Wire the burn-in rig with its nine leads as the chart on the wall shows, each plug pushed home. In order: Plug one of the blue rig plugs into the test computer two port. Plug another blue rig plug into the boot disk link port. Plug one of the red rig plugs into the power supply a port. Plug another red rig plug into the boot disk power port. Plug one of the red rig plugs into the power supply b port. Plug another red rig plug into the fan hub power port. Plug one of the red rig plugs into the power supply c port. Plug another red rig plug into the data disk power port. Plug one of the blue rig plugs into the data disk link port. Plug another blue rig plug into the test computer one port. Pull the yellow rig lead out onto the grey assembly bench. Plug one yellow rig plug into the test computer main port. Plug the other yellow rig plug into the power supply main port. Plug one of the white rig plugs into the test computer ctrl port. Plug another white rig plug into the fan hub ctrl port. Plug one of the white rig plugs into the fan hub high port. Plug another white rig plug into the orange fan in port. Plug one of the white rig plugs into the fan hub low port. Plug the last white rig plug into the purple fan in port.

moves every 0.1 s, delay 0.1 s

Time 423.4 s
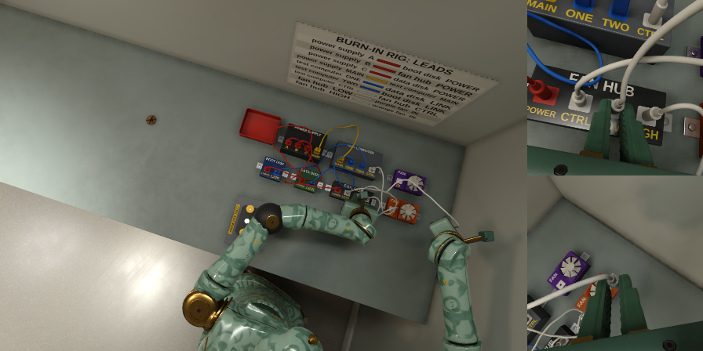C579 R640747260549582530551500414010e616713172 L590804291519579559595500470010e510748267

L499497499
L499498499
hold
hold
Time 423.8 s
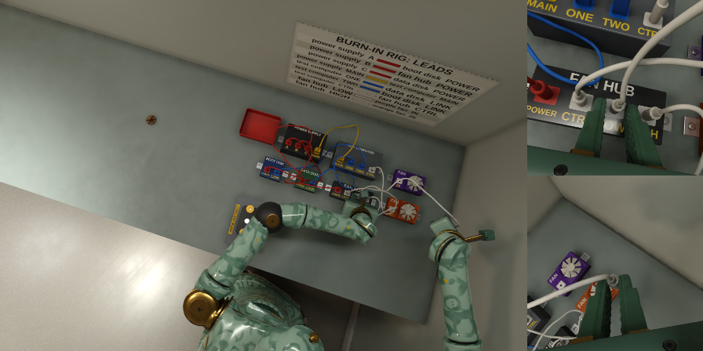C579 R640747260549582530551500414010e616713172 L590804291518580558595500470020e510748267

hold
hold
R498506508500498500500 L497489493
R497514518500495500500 L495477488
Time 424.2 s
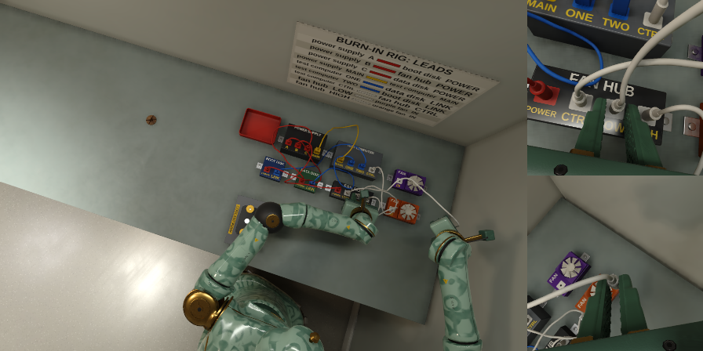C579 R640747261549582530552500414010e616713172 L590804291518580557595500470020e510748267

R495523529500492499500 L492464485500501500500
R493527535500491499500 L489456487500502501500
R491530538500490499500 L484452498499504502500e482468502
R490531538501489499500 L480453510499505502500e476473506
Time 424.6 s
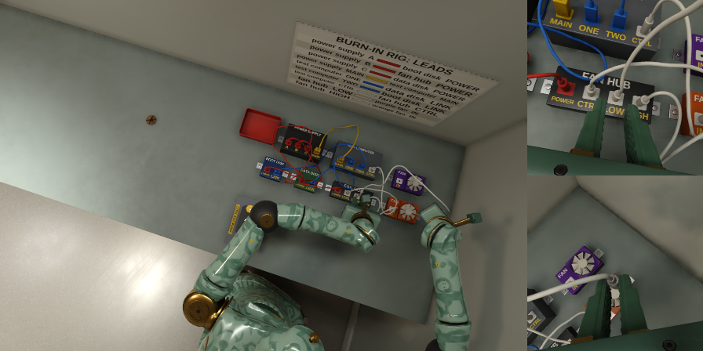C579 R638757273546582534561499420010e614719180 L587789285519580557595501468020e507739267

R490532538501489499500 L477455519499506501500
R489532538501489499500 L476457521499507501500
R488532537502489499500 L475457521499508501500
R487532536502489499500 L475456519499508501500
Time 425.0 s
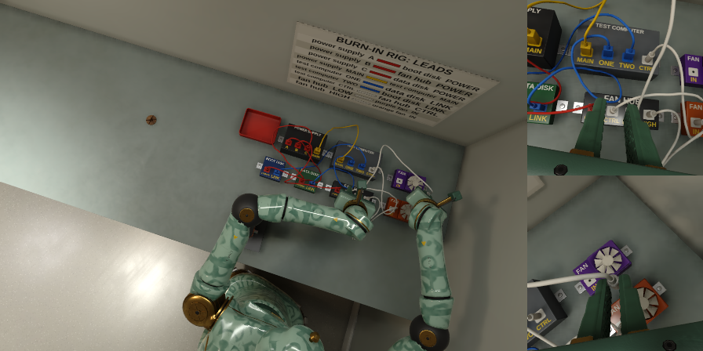C579 R633771289541582541572499431010e611729192 L577770293523581554591502459020e495730270

R487534532502490499500 L474455517499508500500
R488537526502492499500 L474457515499509500500
R492534516502495499500 L477464511499508499500
R497528507 L483472507499506499500
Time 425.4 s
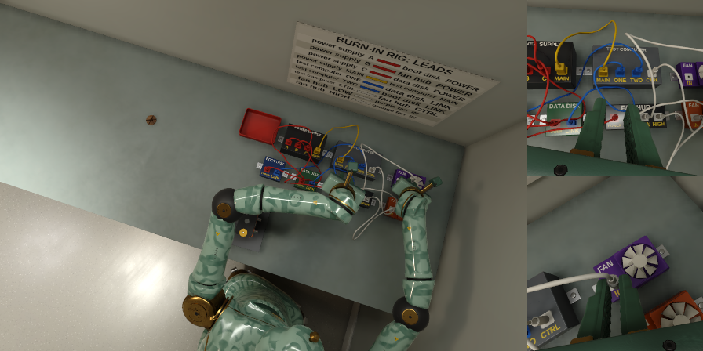C579 R628785301536580548580500440010e605741202 L567752300529582549585501447020e482725273

R499516501 L491485502
L497494500
hold
R500499499
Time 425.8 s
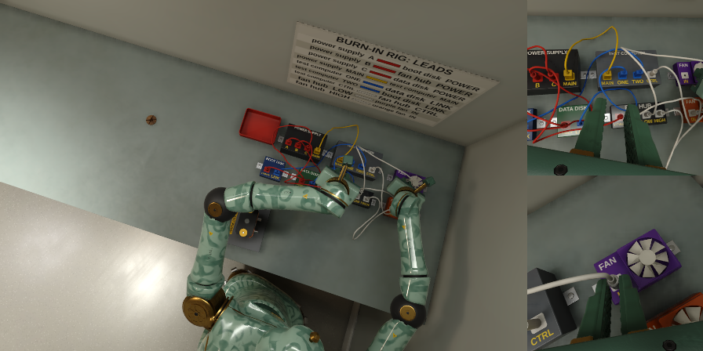C579 R628791302536580549581500441010e605746203 L563747301532582547583500444020e477724274

hold
hold
hold
R501508504502500499500
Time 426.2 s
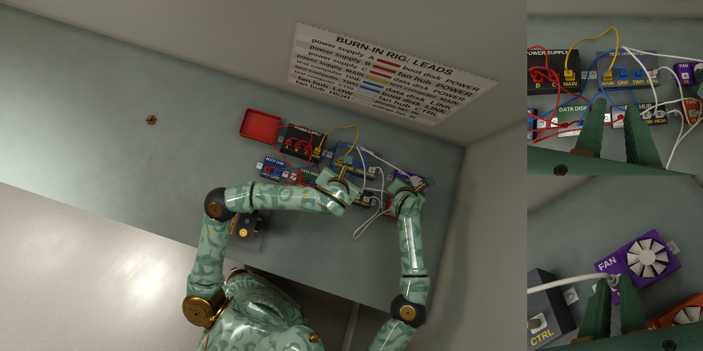C579 R628791302536580549581500441010e605746203 L563747301532582547583500444020e477724274

R502516508503500498500
R502520507
R501515504
R500508501
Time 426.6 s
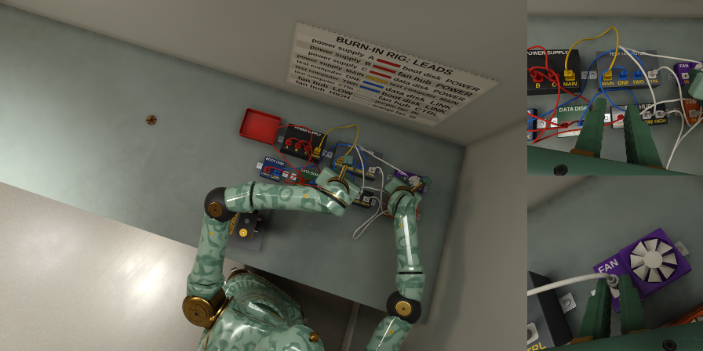C579 R629798305537578550581500441010e603750204 L563747301532582547583500444020e477724274

R499502500
R499500499
hold
hold
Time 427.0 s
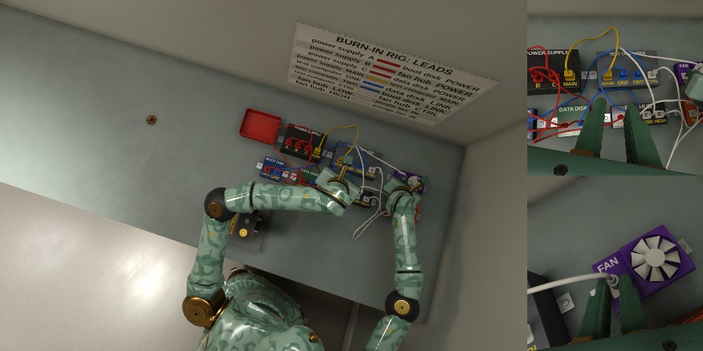C579 R629799305537578551581500441010e603751205 L563747301532582547583500444020e477724274

R500500499501500499500
R500502499
R500504499
R500506499
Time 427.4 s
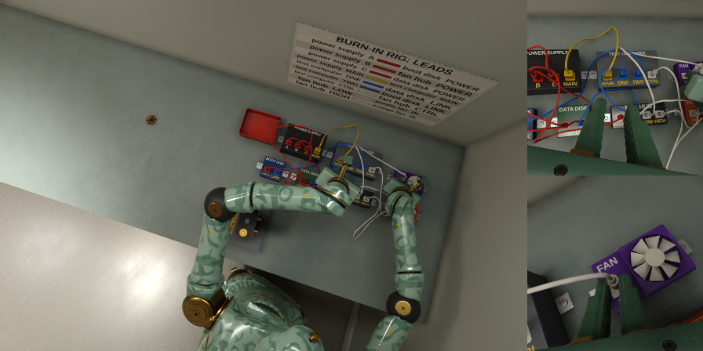C579 R629800305538577551581500441010e604751204 L563747301532582547583500444020e477724274

R500507500
R500510500
hold
hold
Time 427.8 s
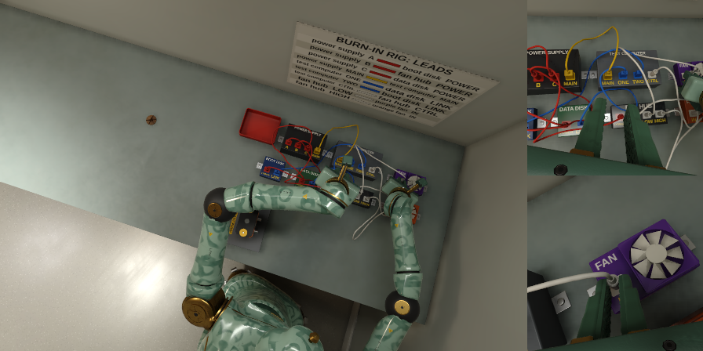C579 R629802305538577552581500441010e604753204 L563747301532582547583500444020e477724274

hold
R501505500
R502508500
R502512501
R502515501
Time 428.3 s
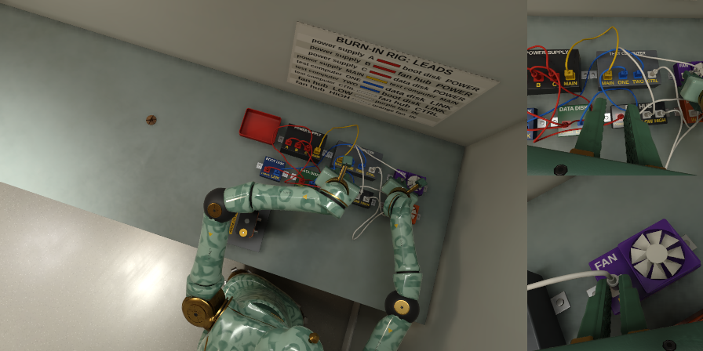C579 R629803305538577552581500441010e604753204 L563747301532582547583500444020e477724274

hold
R501512500
hold
hold
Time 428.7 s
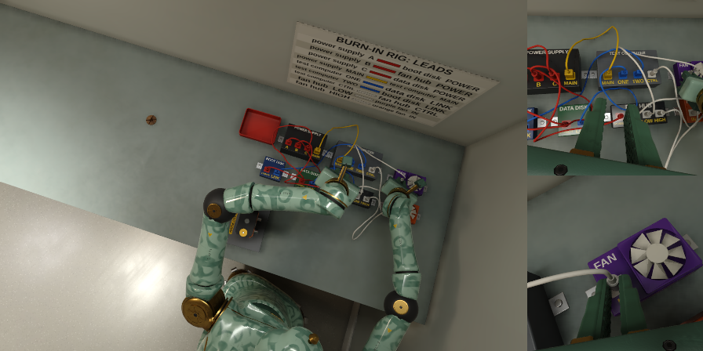C579 R629804305538576553581500441010e604754204 L563747300532582548583500444020e477724274

R501514500
R501516500
hold
hold
hold
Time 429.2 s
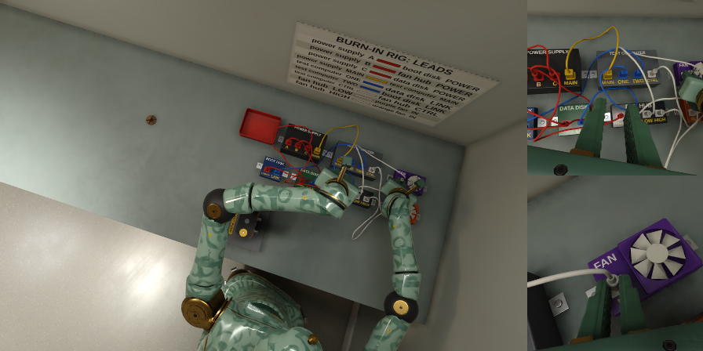C579 R629804305539575553581500441010e604754204 L563747300532582548583500444020e477724274

R500508499
R500501499497500502510
R499499499
R499497499
hold
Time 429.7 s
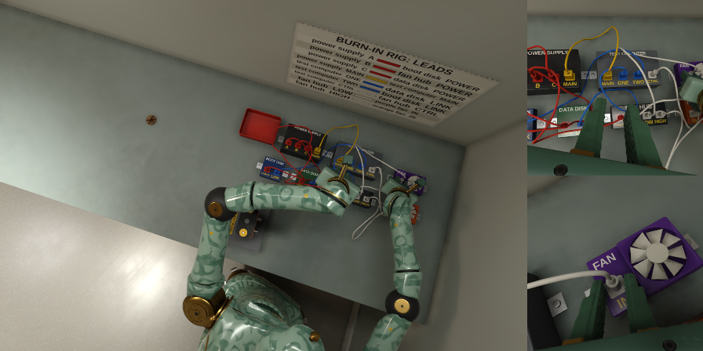C579 R629804305538577552581500441020e604754205 L564747301532582547583500444020e477724274

R500499498500500500500
hold
hold
hold
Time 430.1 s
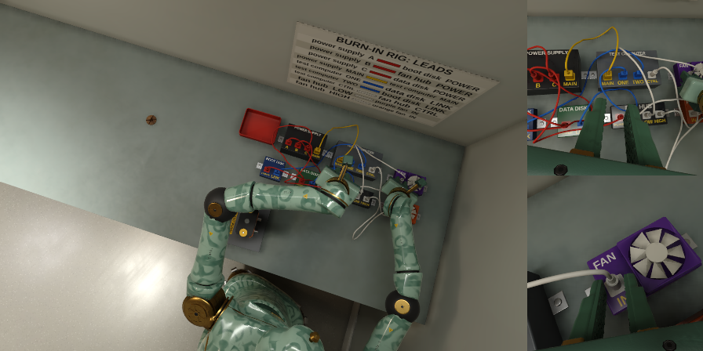C579 R629804305538577551581500441020e604753204 L563747301532582547583500444020e477724274

R496490495
R492480489
R487466482
R485458477499500501500
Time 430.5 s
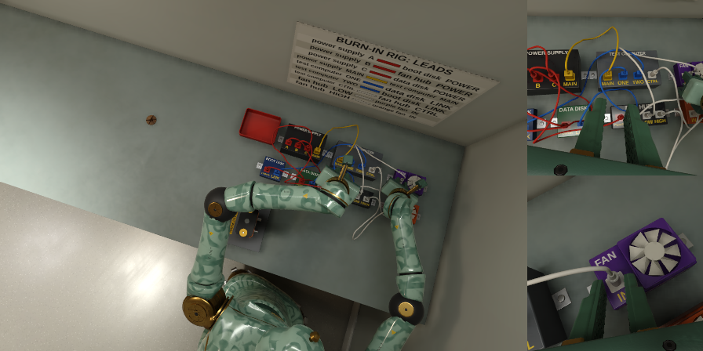C579 R627800303538577552581500441020e607749202 L563747301532582547583500444020e477724274

R486452474498500502500
R488452473498499503520
R489452472498499503500
R489452471497499503500
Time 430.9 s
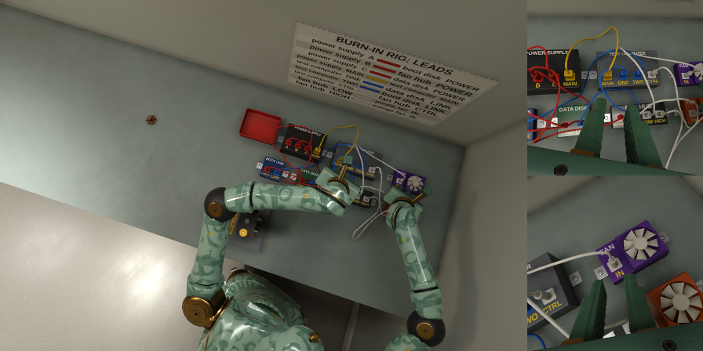C579 R622782293536578551581500441025e612734193 L563747301532582547583500444020e477724274

R488453469497499503500
R488454468498499502500
R488455466498499501500
R487457466498498501500
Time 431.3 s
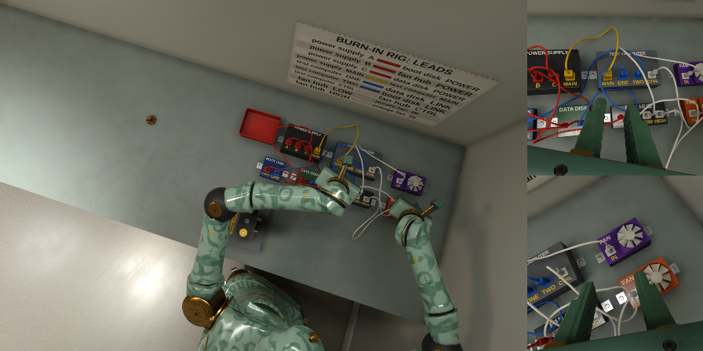C579 R618763281533581549582501443040e615722182 L563747301532582547583500444020e477724274

R488465470
R491474477499499500500
R495486487
hold
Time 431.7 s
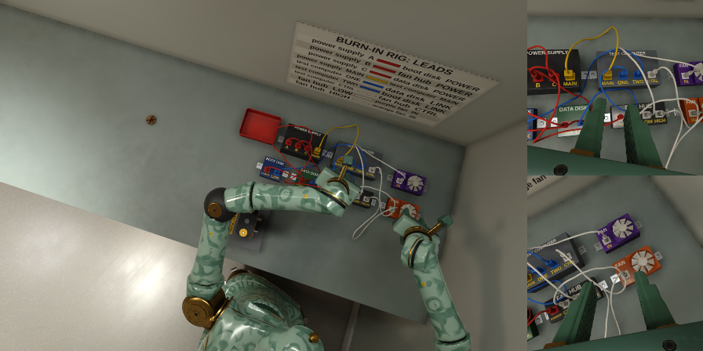C579 R613748268532581548583501444040e616713172 L563747301532582547583500444020e477724274

R500499499
hold
hold
hold
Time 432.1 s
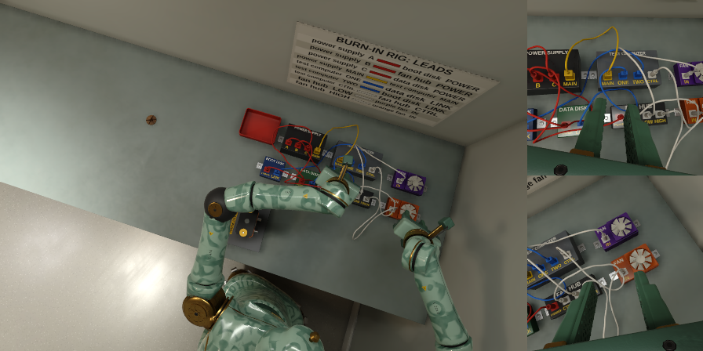C579 R613747267532582548583500444040e615712171 L563747301532582547583500444020e477724274

hold
hold
hold
hold
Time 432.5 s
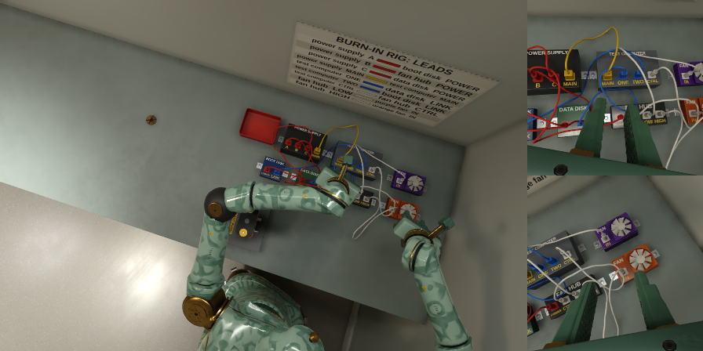C579 R613747267532582548583500444040e615712171 L563747301532582547583500444020e477724274

hold
hold
hold
hold
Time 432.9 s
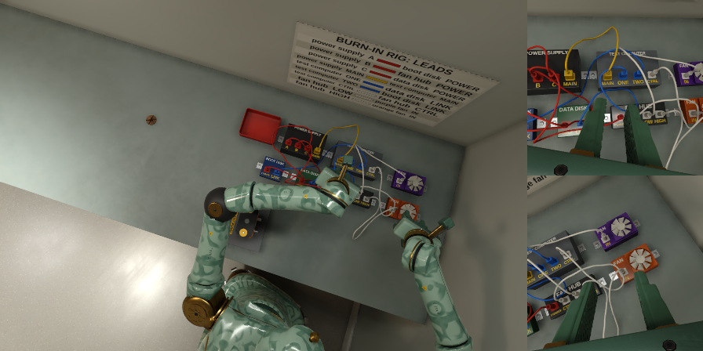C579 R613747267532582548583500444040e615712171 L563747301532582547583500444020e477724274

done
